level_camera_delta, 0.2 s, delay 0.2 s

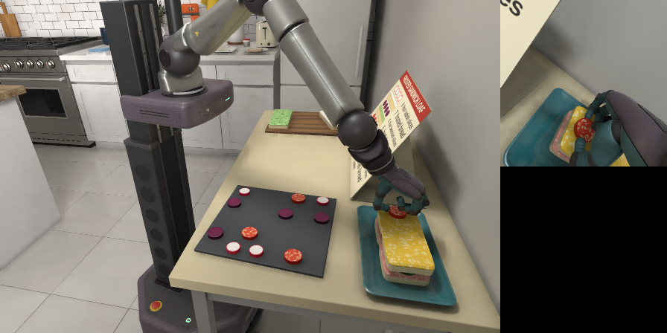R 318 466 613, -1 100 0, 98 0 -22, 20, tips 17 22 106, 17 70 108, 6 44 73, -10 41 65, -21 39 59. Base. Camera 522, -2 47 88, 100 4 0

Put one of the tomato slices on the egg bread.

R500501501500500500510t499494501i499508500m500500500r500500501l500500501 B500500500
